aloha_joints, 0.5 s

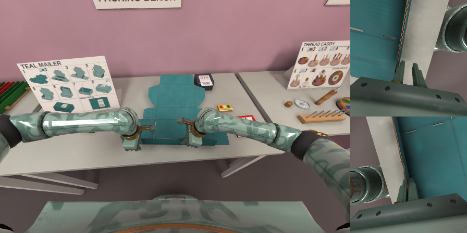R joints 55 34 -78 111 83 -79 6, 382 -41 845, 2 40 -91, 100 -3 1, 3. L joints 71 45 -95 120 91 -95 16, 361 170 848, 0 0 -100, -100 3 0, 20. Torso joints 347. Base. Head 0 53. Camera 137 0 1375, 60 0 -80, 0 -100 0
[1.246, 0.779, -1.665, 2.091, 1.591, -1.661, 0.275, 0.18, 0.965, 0.598, -1.360, 1.941, 1.447, -1.386, 0.104, 0.02, 0.347, 0.000, 0.000, 0.000, -0.002, 0.926]

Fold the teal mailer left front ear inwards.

[1.258, 0.677, -1.643, 1.926, 1.631, -1.650, 0.200, 0.56, 0.966, 0.597, -1.359, 1.937, 1.453, -1.386, 0.101, 0.00, 0.347, 0.000, 0.000, 0.000, -0.003, 0.926]
